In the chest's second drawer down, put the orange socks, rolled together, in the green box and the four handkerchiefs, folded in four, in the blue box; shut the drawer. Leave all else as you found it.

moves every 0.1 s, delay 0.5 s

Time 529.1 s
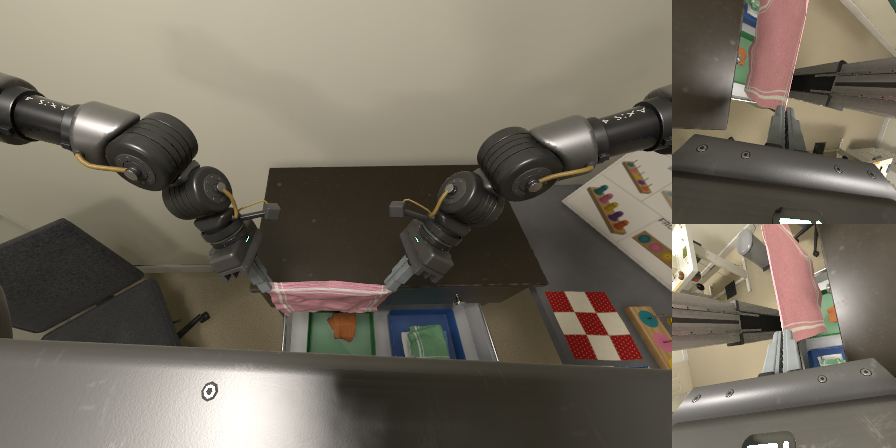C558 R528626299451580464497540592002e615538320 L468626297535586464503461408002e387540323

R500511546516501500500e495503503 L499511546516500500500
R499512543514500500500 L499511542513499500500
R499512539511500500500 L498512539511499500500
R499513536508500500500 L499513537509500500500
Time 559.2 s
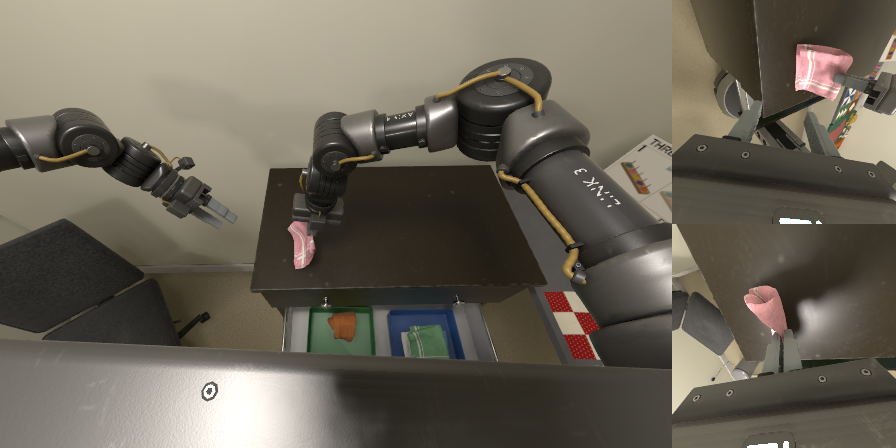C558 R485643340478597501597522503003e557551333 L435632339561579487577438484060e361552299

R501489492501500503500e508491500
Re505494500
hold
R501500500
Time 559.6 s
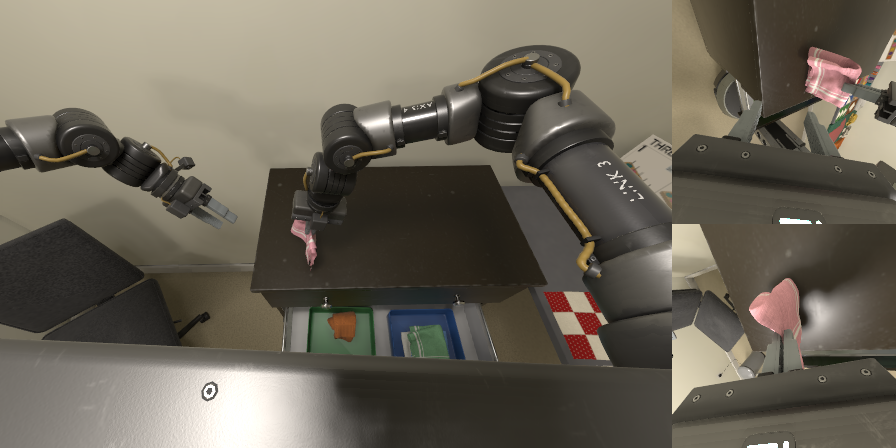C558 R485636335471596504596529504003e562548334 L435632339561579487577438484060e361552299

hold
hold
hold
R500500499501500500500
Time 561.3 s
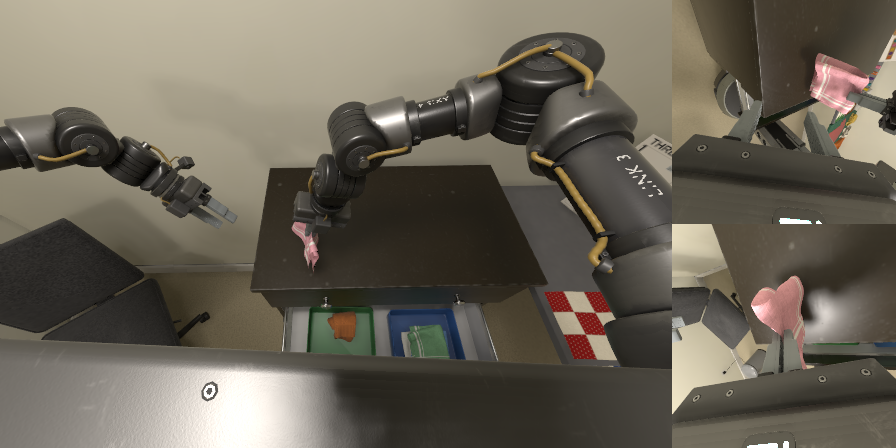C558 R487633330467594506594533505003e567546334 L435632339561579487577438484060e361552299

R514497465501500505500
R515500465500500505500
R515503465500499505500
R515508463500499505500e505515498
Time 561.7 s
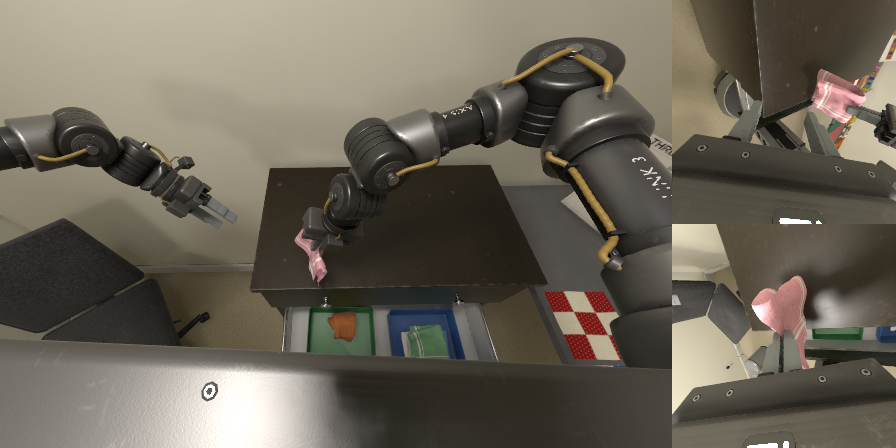C558 R491631319461592508592538506003e573547334 L435632339561579487577438484060e361552299

R516513461500499505500e503522498
R516517463500499504500e504532497
R516521466500499504500e506529496
R515523475500500503500e512526495
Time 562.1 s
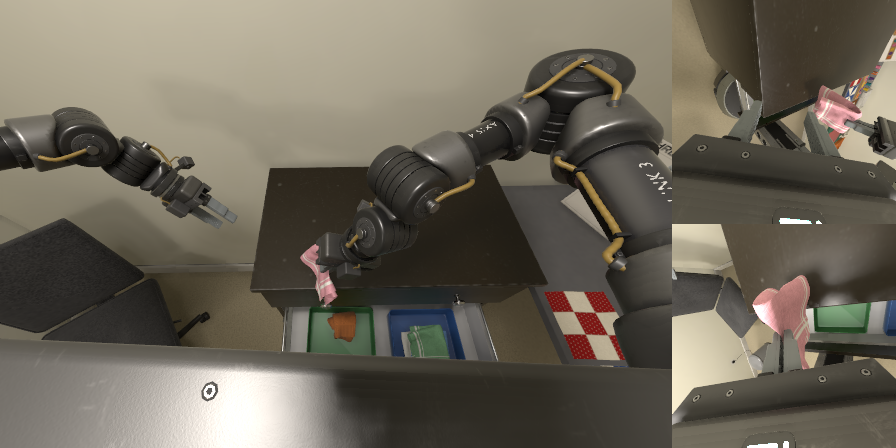C558 R497631306455589509589545507003e578551333 L435632339561579487577438484060e361552299

R515524483500500502500e524534490
R514528489e533546483
R513533493501500499500e533551478
R511537496e535552471
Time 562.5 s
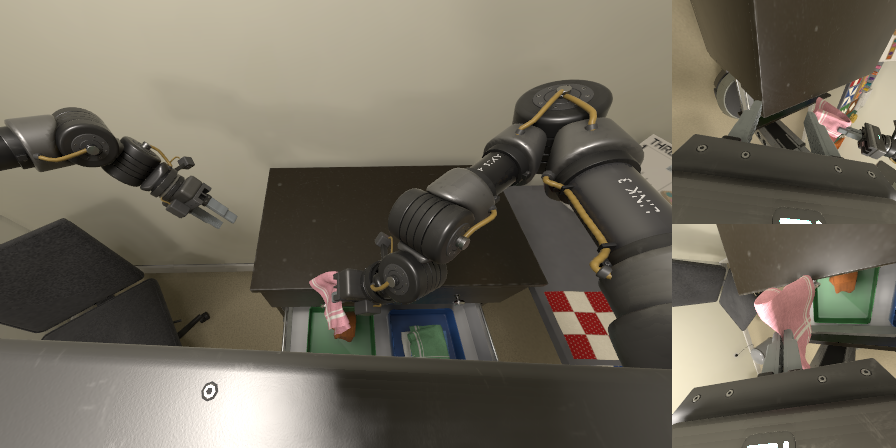C558 R504639290449585508586551508003e579562332 L435632339561579487577438484060e361552299

R510540497502501498500e538554464
R510542497e540551458
R511542497502500498500e537546456
R513540498502500498500
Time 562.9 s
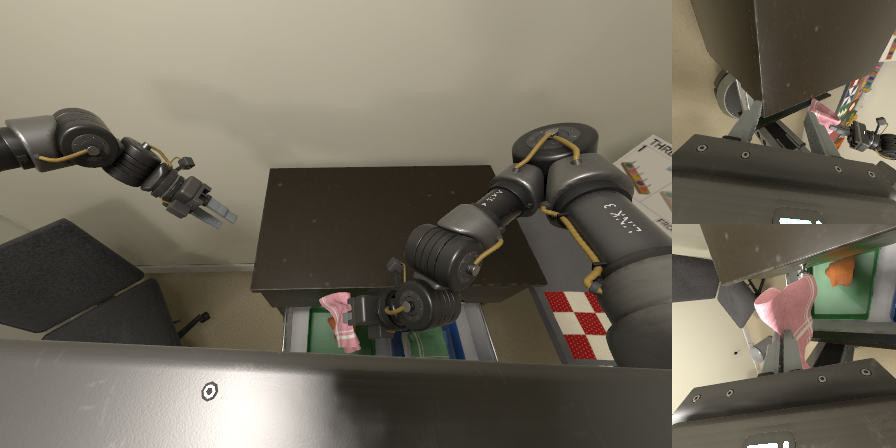C558 R509650285449585509586551508003e589577327 L435632339561579487577438484060e361552299

R515537499501500497500
R518534499501501497500
R521530500501501496500
R527529499501501495500
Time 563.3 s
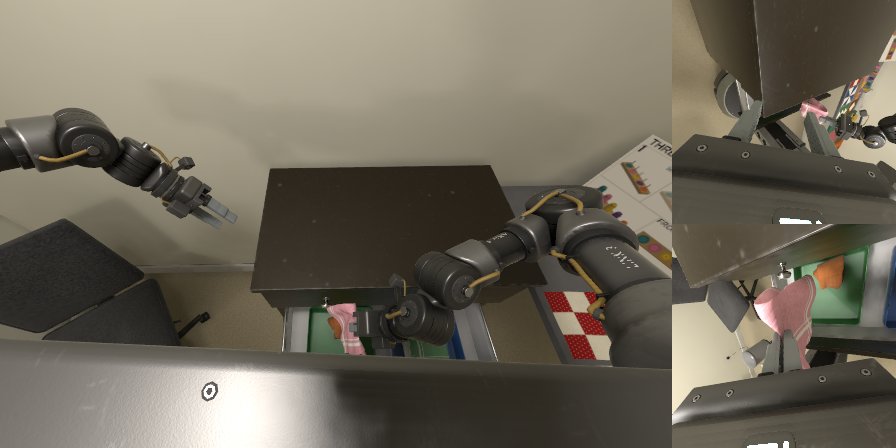C558 R513665285451586510587549508003e604597312 L435632339561579487577438484060e361552299

R532529499501501494500
R536529498501501494500
R538527499501501493500e519498483
R538525499501501493500
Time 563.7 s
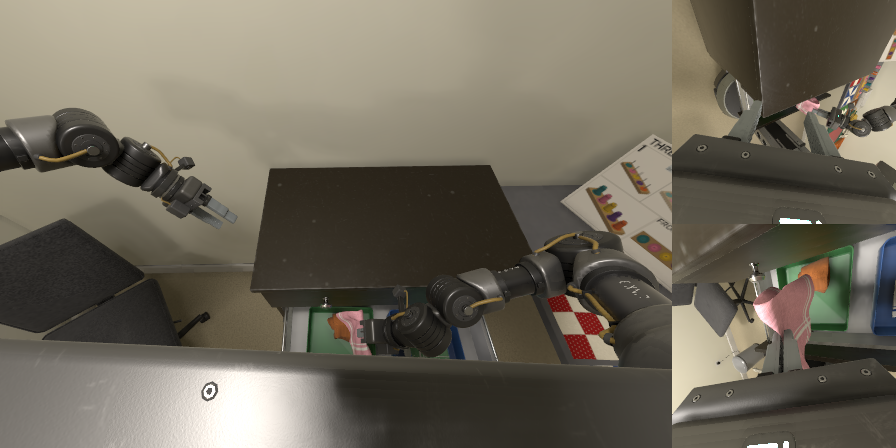C558 R520679284455589512589544508003e614606299 L435632339561579487577438484060e361552299

R537524499500501493500
R535523499500501493500
R533520500501501493500
R529518499500501493500
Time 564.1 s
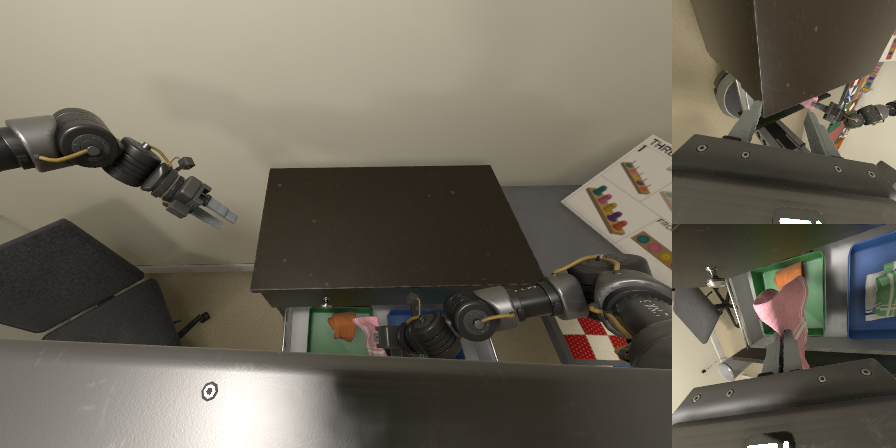C558 R535692284464592514593535508003e622607291 L435632340561579487577438484060e361552299

R527517499500501493500
R524516500499501493500
R523515501499501493500e500499501
R521514502499501494500e499499503
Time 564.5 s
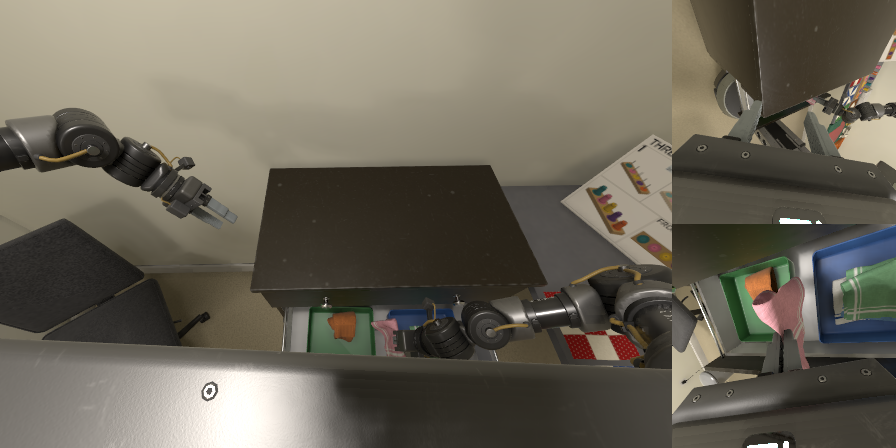C558 R549700284473595515596526507003e628606285 L435632339561579487577438484060e361552299

R520513502499501494500
R519513502499501494500
R517511502499501494500
R515509502499501495500
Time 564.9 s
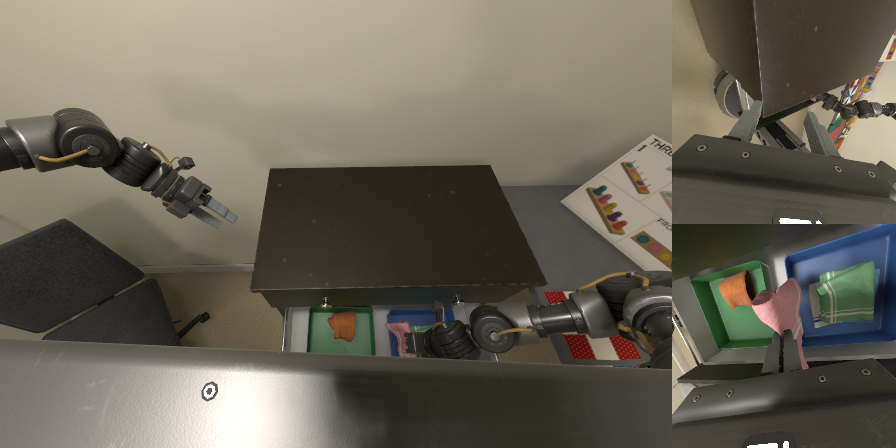C558 R559707284482597514598517505003e629606284 L435632339561579487577438484060e361552299

R511507502499501496500
R507504501
R502501500500500499500
hold
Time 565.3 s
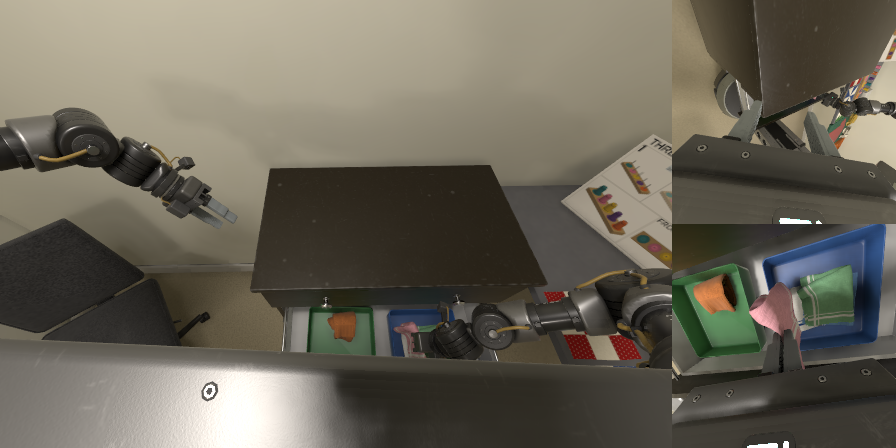C558 R566712285490599513599510504003e628606284 L435632339561579487577438484060e361552299

hold
R500500500
hold
hold
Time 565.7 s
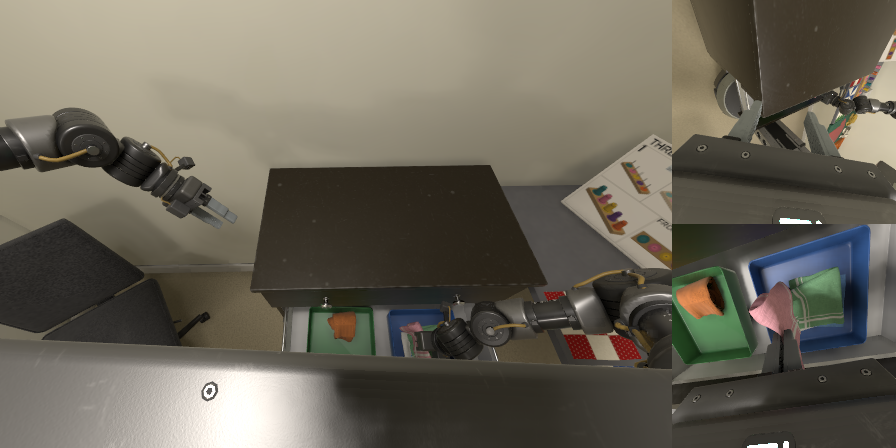C558 R568713285493599512600507503003e628606285 L435632339561579487577438484060e361552299

hold
hold
hold
hold
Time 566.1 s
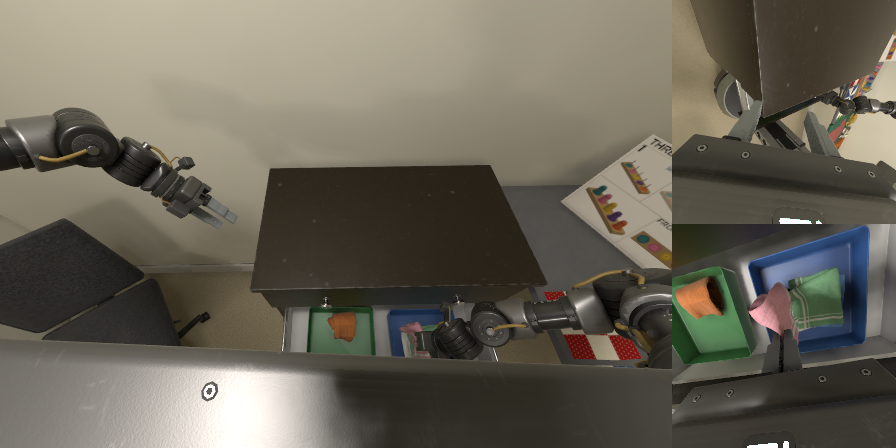C558 R568713285493599513600507503003e628606285 L435632339561579487577438484060e361552299

hold
hold
hold
hold
hold
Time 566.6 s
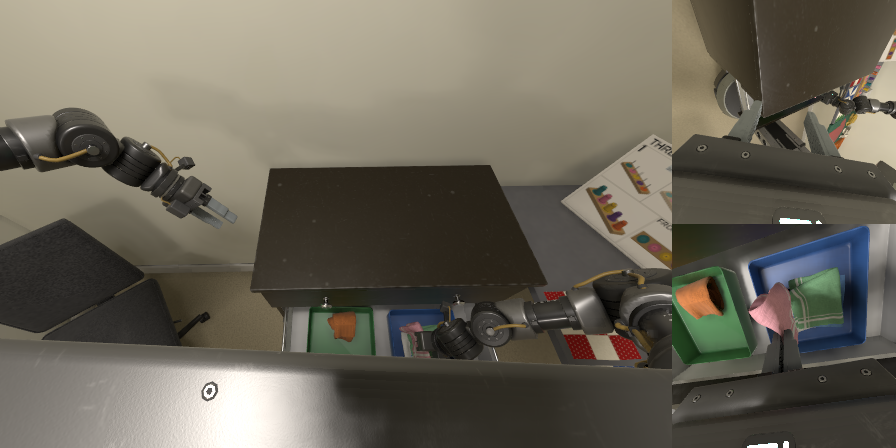C558 R568713285493599513600507503003e628606285 L435632339561579487577438484060e361552299

R500504499
R500508499501500500500
R500513498502500500500
R500514498502500500500
R501514498502500501500
R502512499503500501500
R505511499503500502500
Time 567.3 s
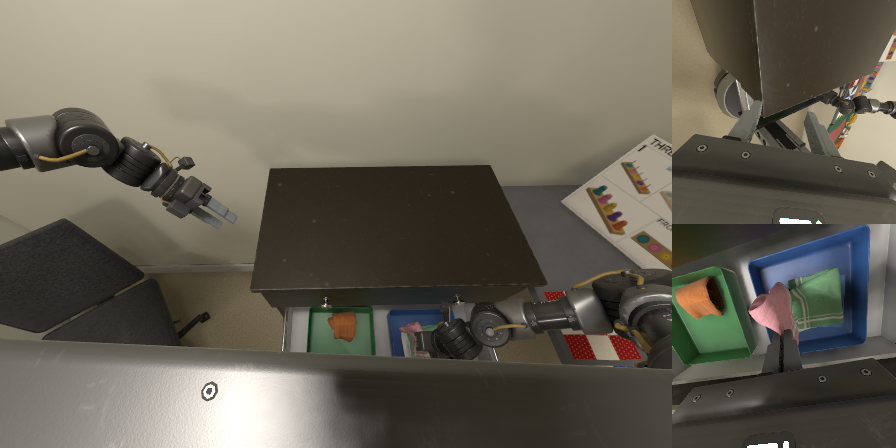C558 R568715285493599513600507503003e628607284 L435632339561579487577438484060e361552299

R508510499503499503500
R512509500503499503500
R513509500503499503500
R512509499502500503500
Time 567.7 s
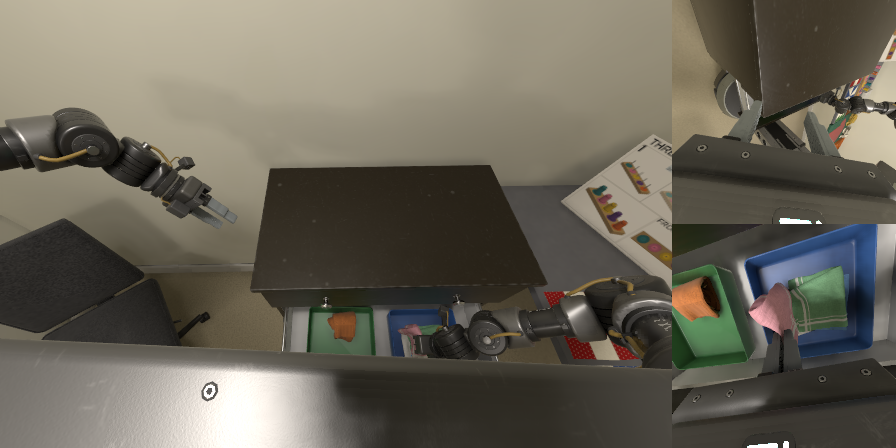C558 R569720285492598516600508503003e626610282 L435632339561579487577438484060e361552299

R511510499502500503500
R511511499501500503500
R511511500501499502500
R512512500500499502500e503503489
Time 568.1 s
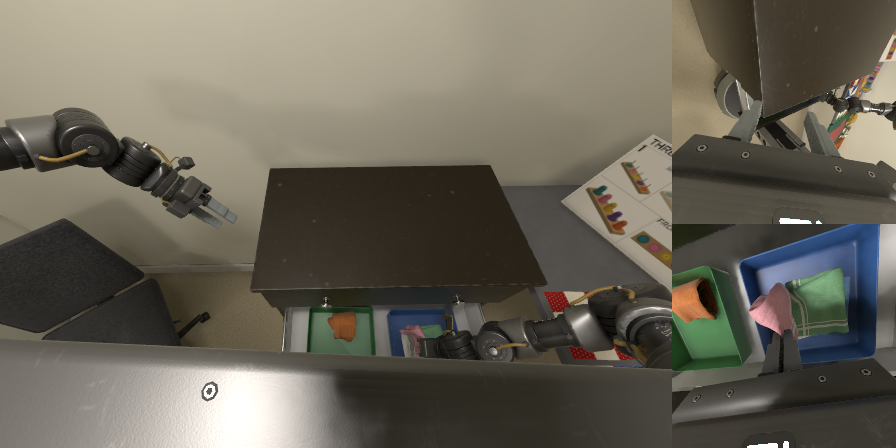C558 R573724285487597520599512505003e628610279 L435632339561579487577438484060e361552299

R512512500e502504488
R513512499501500502500e501504490
R512511499501500502500e500503494
R512511499500499502500
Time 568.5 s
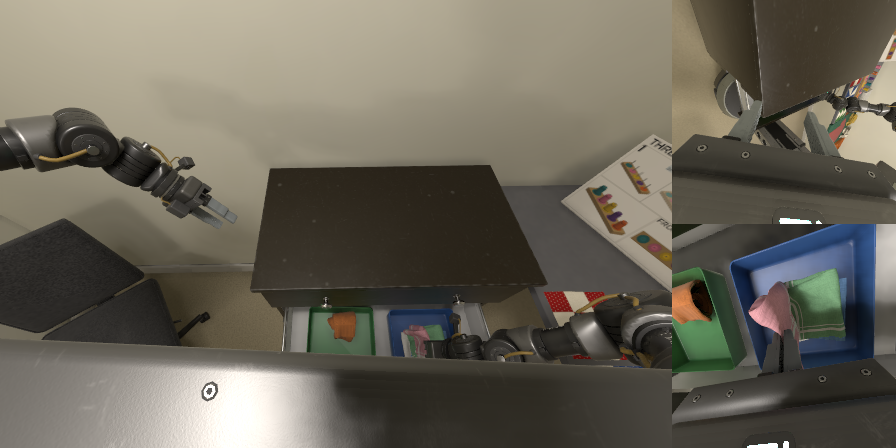C558 R577728284484596521599515505003e629611276 L435632339561579487577438484060e361552299

R512511500499499502500
R512512500498499503500
R512512500497499503500
R512512500497499503500
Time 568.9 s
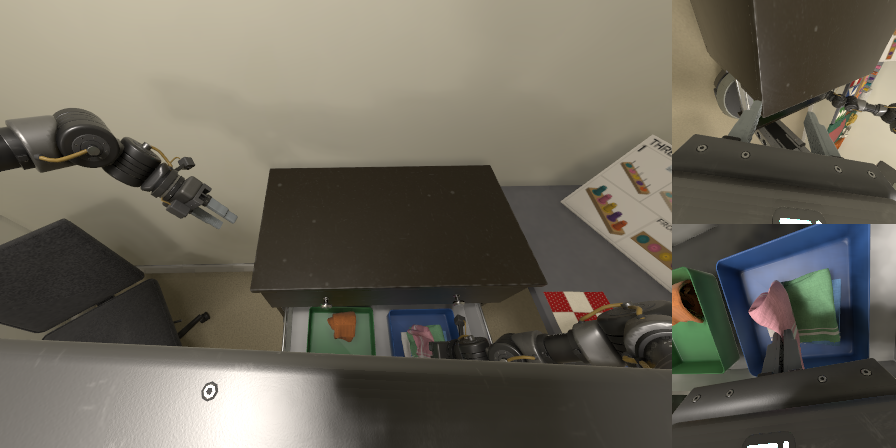C558 R582733284481596522598518506003e630613272 L435632340561579487577438484060e361552299

R512512501497498503500
R511511501497498503500
R509510501497499502500
R508509500497499502500
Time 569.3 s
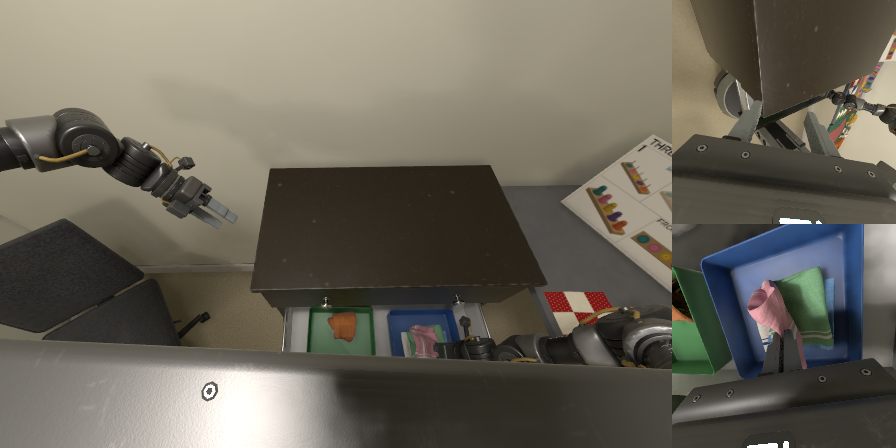C558 R587738284478596519597521507003e629614271 L435632339561579487577438484060e361552299

R508509501496499501500
R508509501496499501500
R507508502496499501500
R507507501497499501500
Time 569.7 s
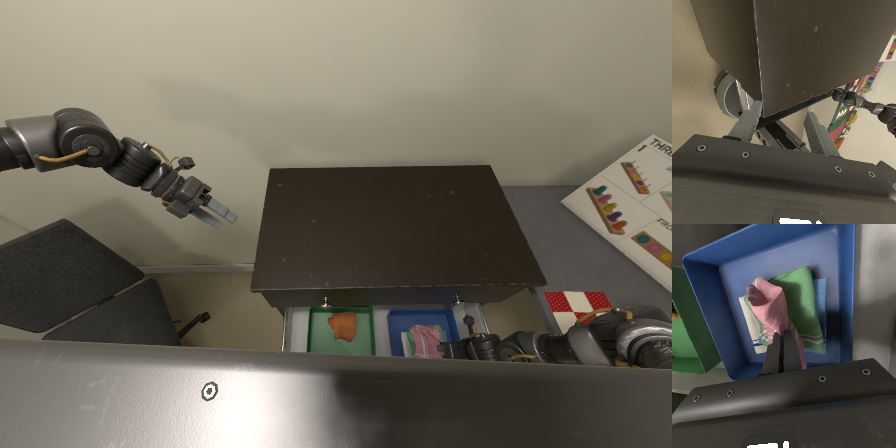C558 R591743285473595514596526508003e627615271 L435632339561579487577438484060e361552299

R506507501497499501500
R505506501497500501500
R504505501
R503502500499500500500
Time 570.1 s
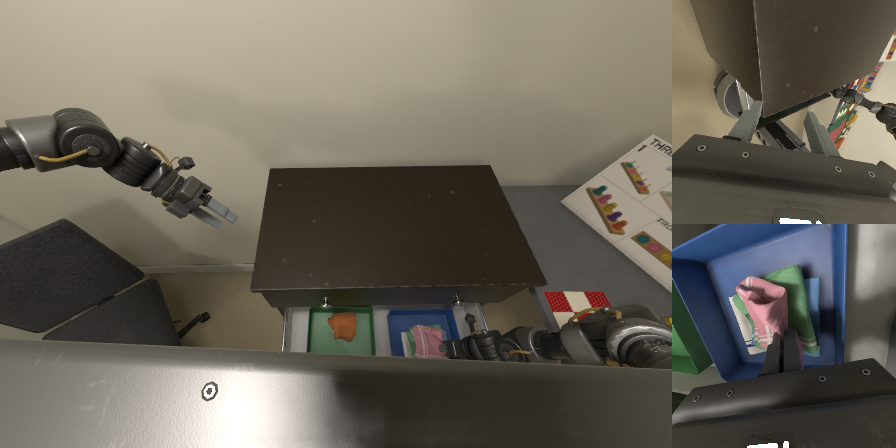C558 R594746285471595509596528508003e624617272 L435632339561579487577438484060e361552299

hold
hold
hold
R500500501500500500522
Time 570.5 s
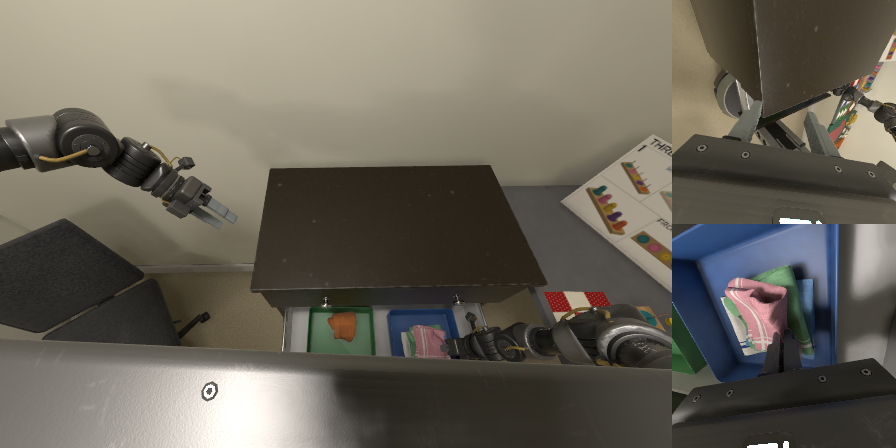C558 R596749285470595505595529507003e622619273 L435632339561579487577438484060e361552299

hold
hold
hold
hold
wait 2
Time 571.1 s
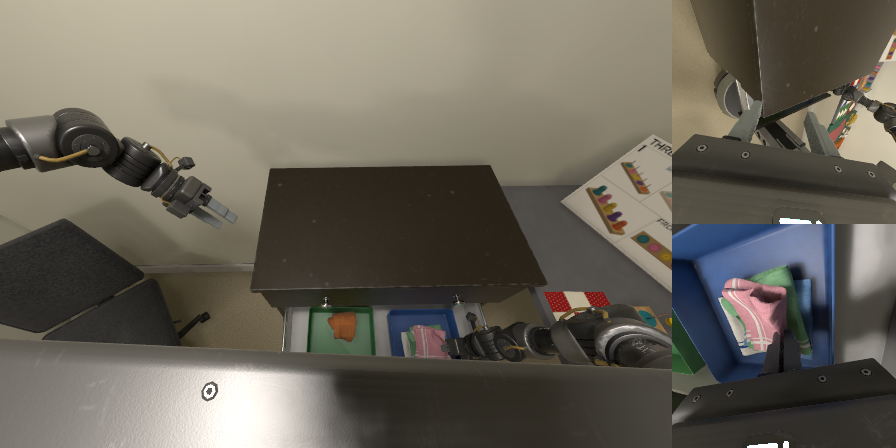C558 R596749286470595505595529507004e621619273 L435632339561579487577438484060e361552299

hold
R501499499
R503497499
R504495500
R504493500
R504492500
R505490499
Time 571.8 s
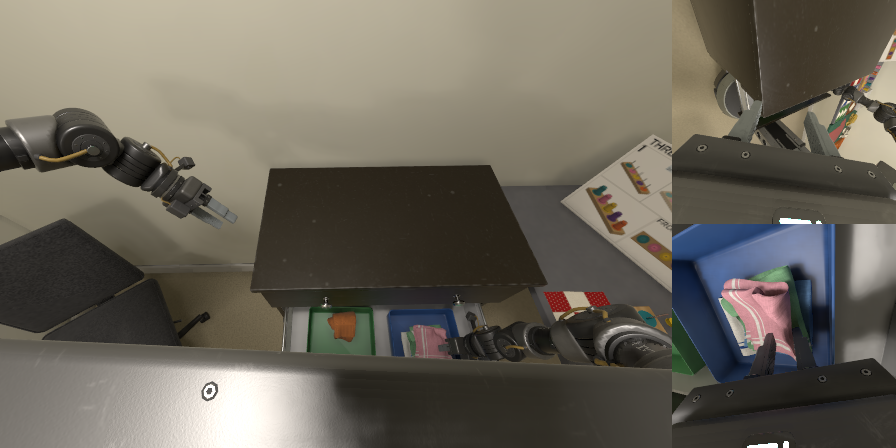C558 R596749286470595505595529507025e622619273 L435632339561579487577438484060e361552299

R504486498501501500500
R504481496502502500504
R502473493504503500500
R502468490506504500506
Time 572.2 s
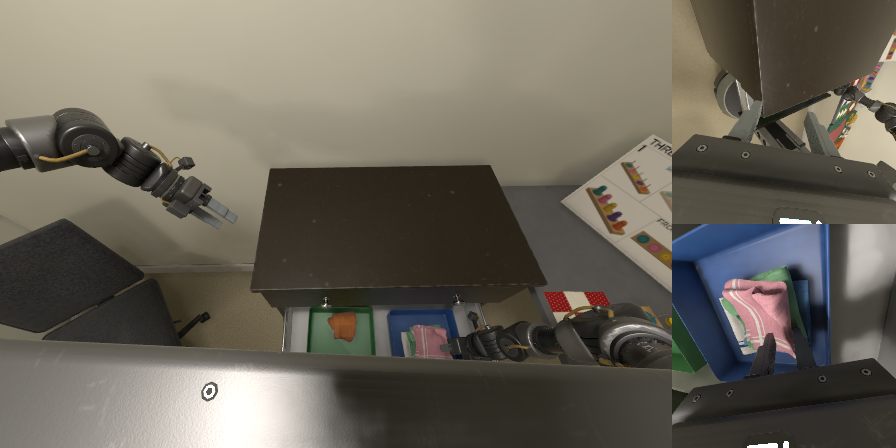C558 R598746286470595505595529507025e624617273 L435632339561579487577438484060e361552299

R502467490506505500500
R501473492506505500500e520481488
R500484496
R500494498
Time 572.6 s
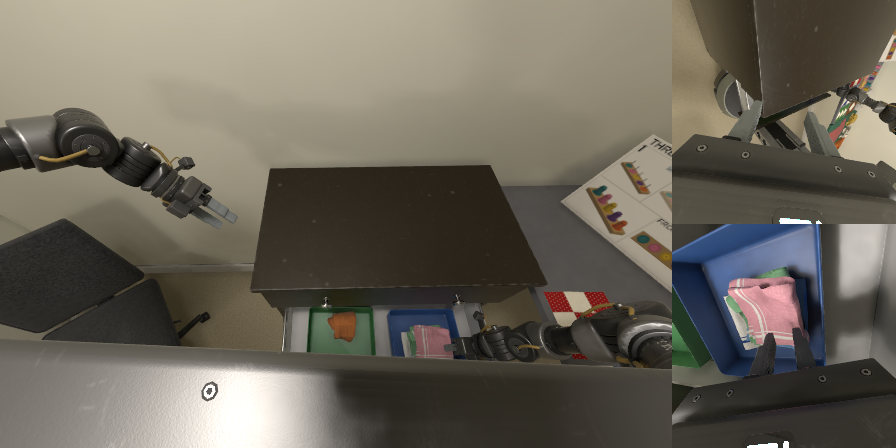C558 R599740285470595507595529506025e632611272 L435632339561579487577438484060e361552299

hold
hold
hold
R498491496501500500492 L497500495
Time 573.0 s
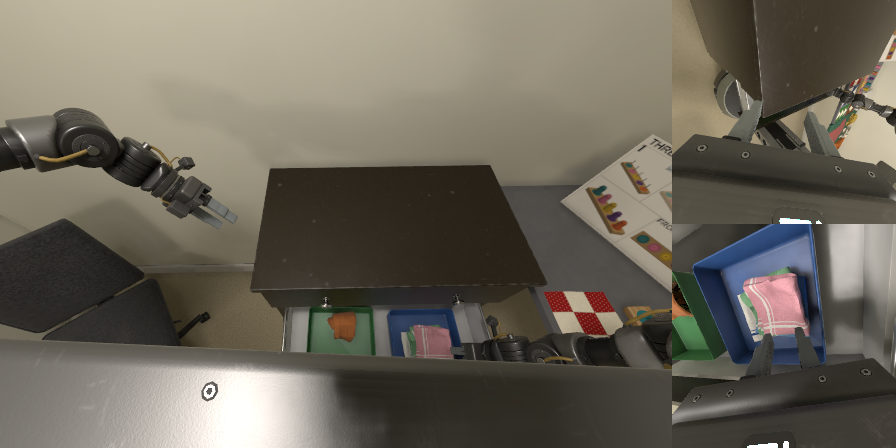C558 R600728281472594517596528502031e640603268 L435632340561579487577438484060e361552299

R496482493501499500485 L494500489
R495472490502499500500 L491500483
R493468489503499501482 L490499480
R492465486503499501500 L488499479
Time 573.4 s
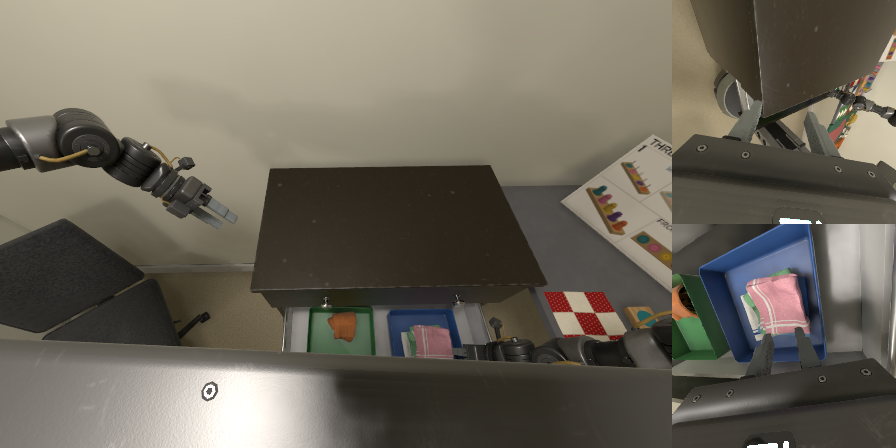C558 R600728281472594517596528502031e641603267 L435633339561579487577438484060e361552299

R491467485503499500492 L488500478
R490474484503499500500 L489500479
R488482483503498500500 L490500481
R486491479503499500500e502503483 L490500484500500501500
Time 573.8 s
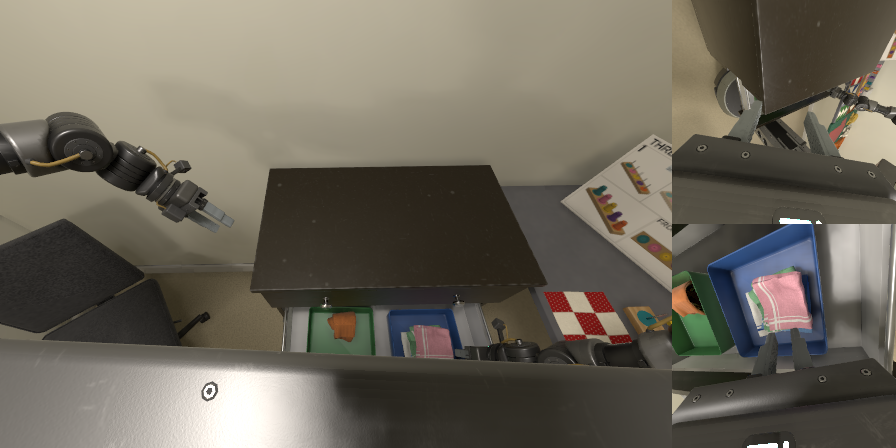C558 R598720278471594519596528504009e646596264 L432633335561579487577438484060e357552294

R483497475504499500500 L490500486501500501500
R479500468504500500500 L491500487502500502500
R475500463505499499500 L491500487503500503500
R473500459505500499500 L491501488503500504500
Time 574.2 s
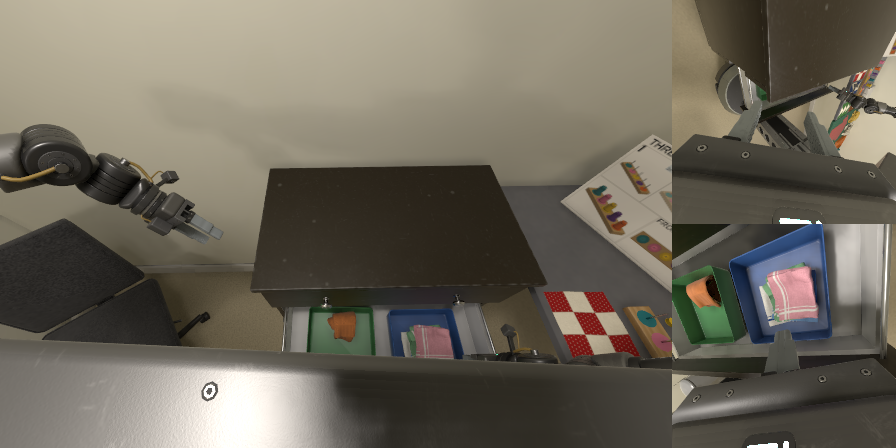C558 R595708272471593522596528506000e651591259 L428632327561579488577438484060e353552286

R472501458505500499500 L491501488504500504500
R473502461505500499500 L491501489504500505500
R475502464505499499500 L492500490504500505500
R480502472504500499500 L493500491504500504500
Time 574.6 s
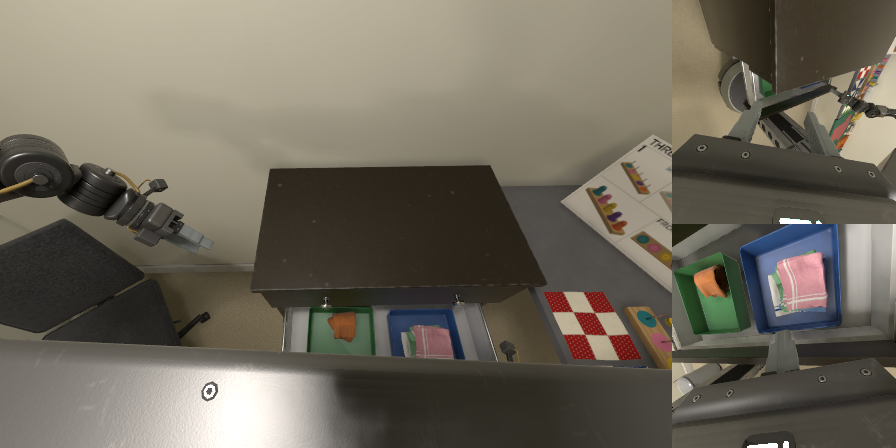C558 R586707260471592527596527509000e649597251 L424633320558581490579441482060e350552280

R485503479e485518486 L493501491503499503500
R491506489501500500500 L494501492502499502500
R496511496 L494500492502500502500
R499521501501500500500 L495500493
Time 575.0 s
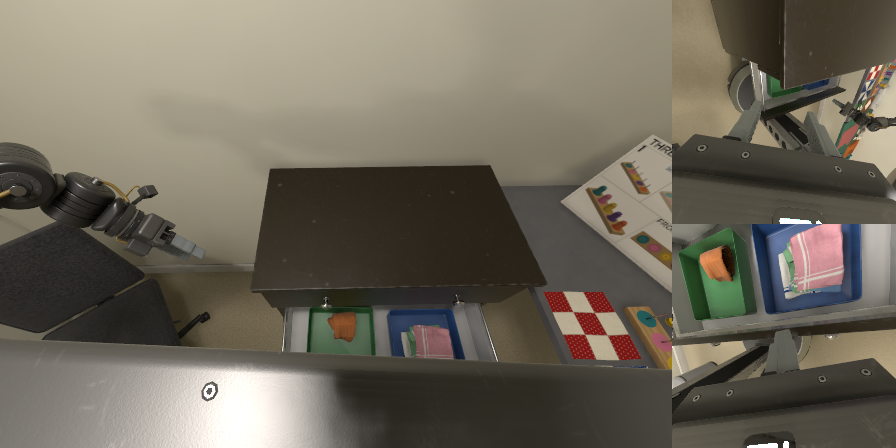C558 R577707246472590533596525511000e642608241 L421633316554584494582446480060e348551274

R501530503 L496500493501500502500
R500537503 L496500493
R500538504 L496500493501500501500
R500534503 L496500495501500501500
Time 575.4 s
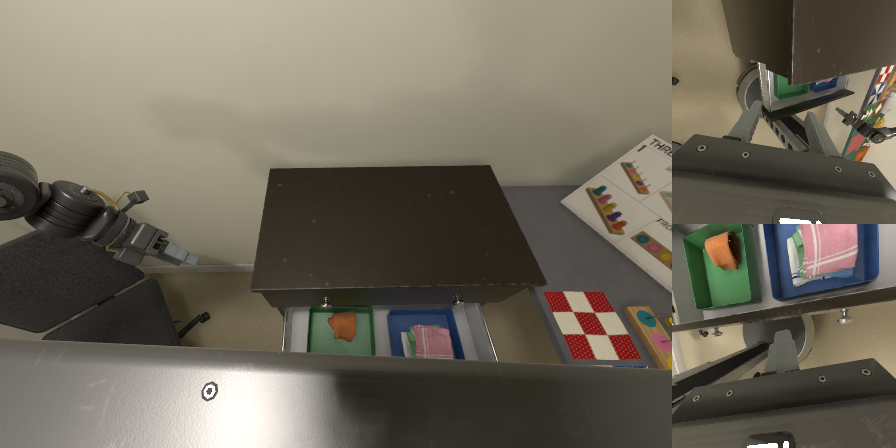C558 R571709238472589535596525512000e637614237 L418633312550586498584451478060e346551269

R500527502 L498500496
R500516501 L499500498
L500500499
hold
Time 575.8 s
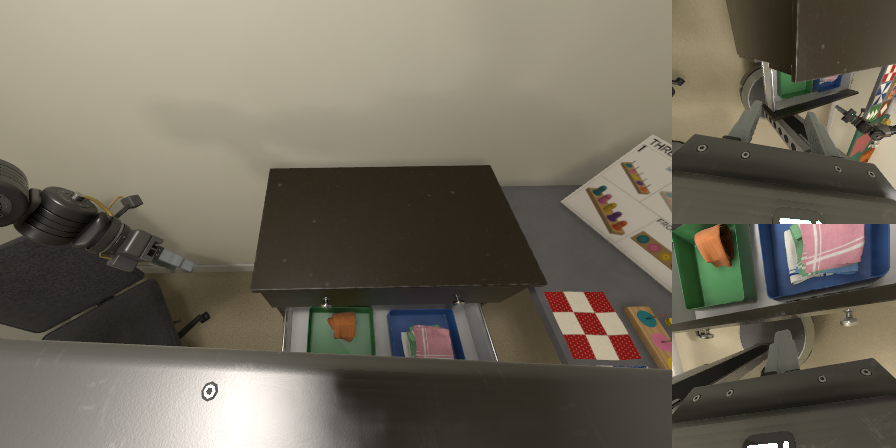C558 R571723239472589536596525512000e631620237 L416633310549587499585452478060e345551265

R500500500
hold
R500500500
R500500502
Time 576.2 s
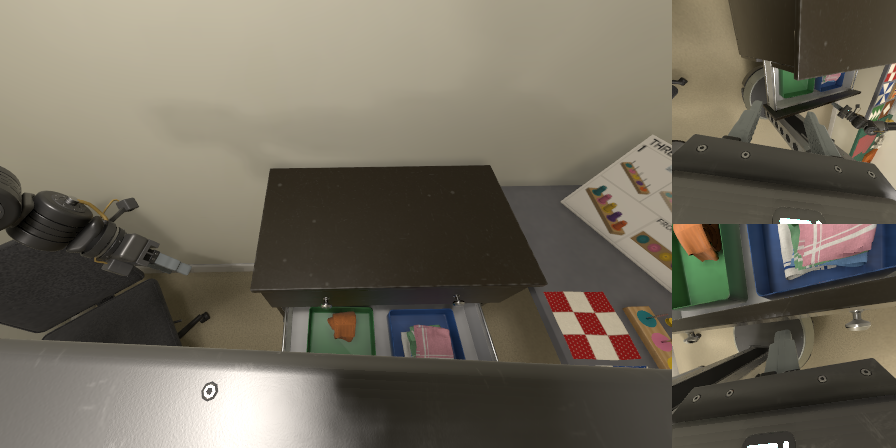C558 R571730240473589536596525512000e627623237 L415633309548588499585453477060e345551264

R500500503
R500500504501500499500
R500500504
R500500505501500499500
R500500506502500500500e499501505
R500500507502500500500
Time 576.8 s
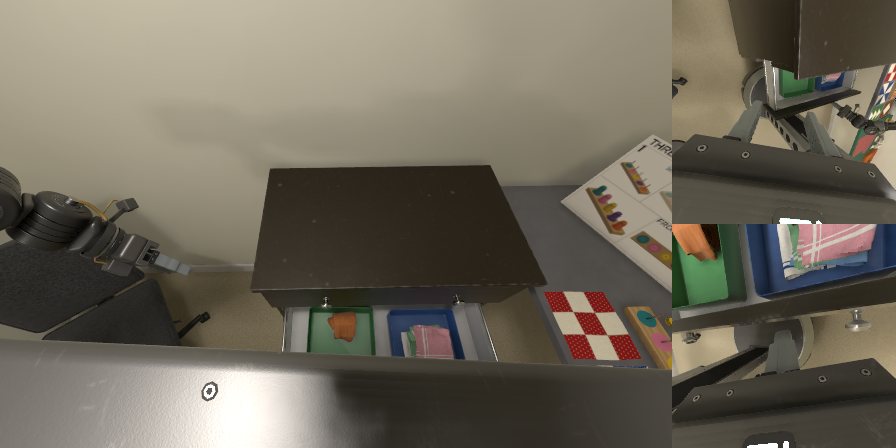C558 R571730240473589536596524512000e627623237 L415633308548588499585453477060e345551264

R500500507
R500500507501500499500
R500500509502501499500
R500499512503501499500
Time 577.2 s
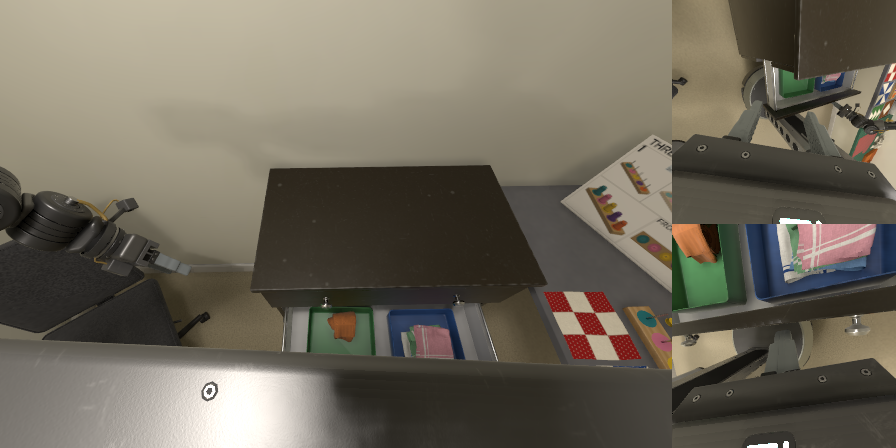C558 R571730242474589537596523513000e627623238 L415633309548588499585453477060e345551264

R500499516504501499500
R500499519504501499500
R500499521505501500500
R500499521505501500500
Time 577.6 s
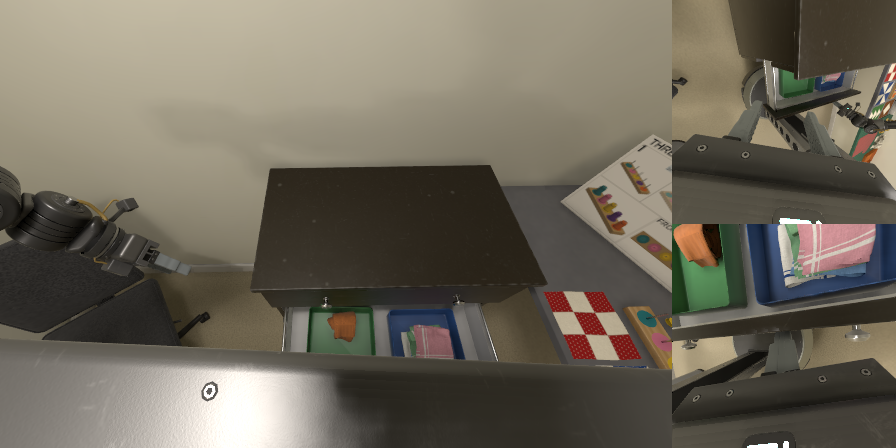C558 R571730244474589538597522513000e626624239 L415633309548588499585453477060e345551264

R500499522505501499500
R500499523506501499500
R500499525506501499500
R500499526506501500500
